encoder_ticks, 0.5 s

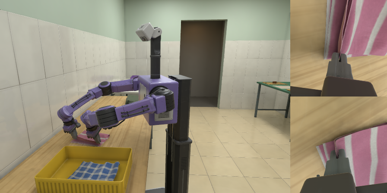R joints 86 15 69 56 -52 -105 107, 581 -167 33, -17 -26 -95, -51 -80 31, 3. L joints 83 17 74 90 -58 -68 53, 422 -65 33, -21 -33 -92, -49 -78 39, 2. Torso joints 737. Base. Camera 353 1107 616, -20 -95 -24, -98 21 -1
3031,2214,2828,2683,1456,848,3265,3,2994,2239,2893,3067,1385,1272,2649,2,737,0,0,2048

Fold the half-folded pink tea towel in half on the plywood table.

3012,2168,2819,2618,1465,831,3254,1,2967,2264,2903,3053,1405,1279,2594,0,737,0,0,2048
